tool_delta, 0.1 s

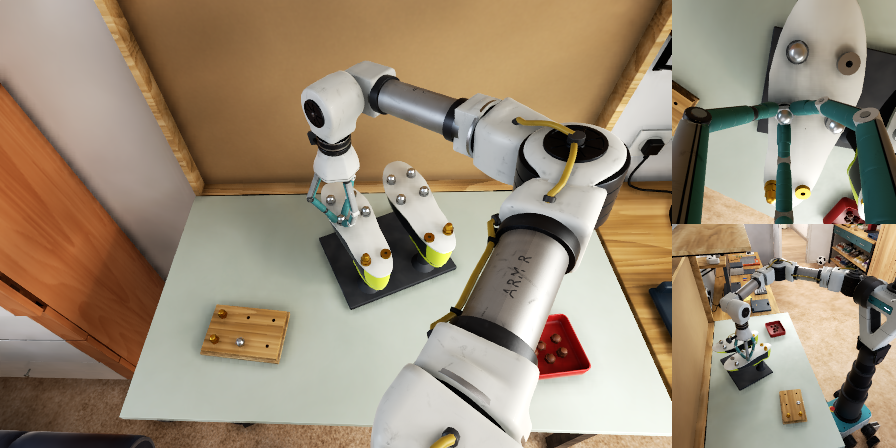R -37 671 539, 0 100 0, 100 0 5, 13, tips 0 -12 199, 12 7 199, -11 7 199. Camera 852, -6 79 61, 100 7 0

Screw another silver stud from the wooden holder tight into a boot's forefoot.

R500501499499500574487t500507498i491496497m509493497
